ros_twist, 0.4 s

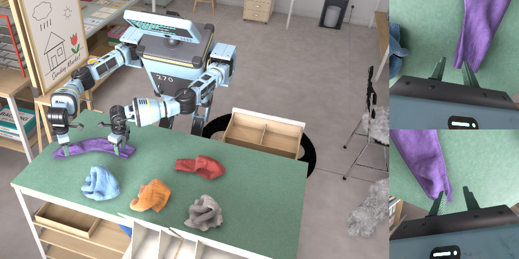R 669 -322 860, -2 -3 -100, 72 70 -4, 42. L 573 -90 858, -2 -6 -100, -100 9 2, 39. Base. Camera 1681 620 2019, -74 -23 -63, -33 94 4

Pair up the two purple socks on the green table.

right_twist: {linear: {x: -0.036, y: -0.008, z: 0.085}, angular: {x: 0.06, y: -0.05, z: -0.61}}
right_gripper: {position: 0.053}
left_twist: {linear: {x: -0.029, y: 0.072, z: 0.092}, angular: {x: 0.13, y: -0.04, z: 0.44}}
left_gripper: {position: 0.040}
cmd_vel: {linear: {x: 0.000, y: 0.000}, angular: {z: 0.000}}
